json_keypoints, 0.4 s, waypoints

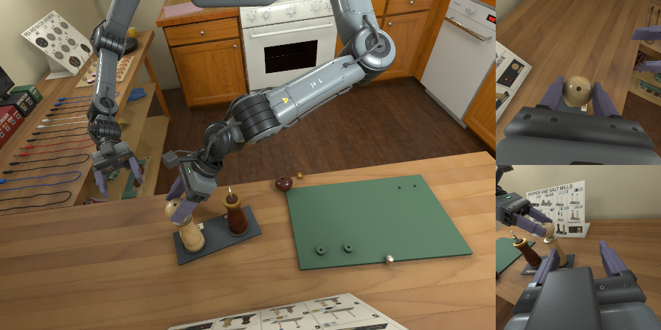R 580 -171 186, 70 69 -18, 70 -71 0, 78. L 612 6 187, 45 -55 -70, -78 -63 0, 54. Base. Camera 898 328 686, -64 -28 -71, -29 95 -11
{"right": {"points": [496.2, -253.5, 207.5, 545.9, -135.7, 186.4, 614.7, -205.4, 186.4]}, "left": {"points": [558.0, 72.3, 271.6, 583.2, -17.2, 187.2, 640.9, 29.4, 187.5]}, "base": [0.0, 0.0, 0.000]}

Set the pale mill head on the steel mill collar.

{"right": {"points": [496.2, -253.7, 207.7, 545.8, -135.8, 186.4, 614.7, -205.5, 186.7]}, "left": {"points": [559.0, 72.0, 262.4, 586.7, -14.1, 177.2, 637.0, 26.0, 177.4]}, "base": [0.0, 0.1, 0.000]}
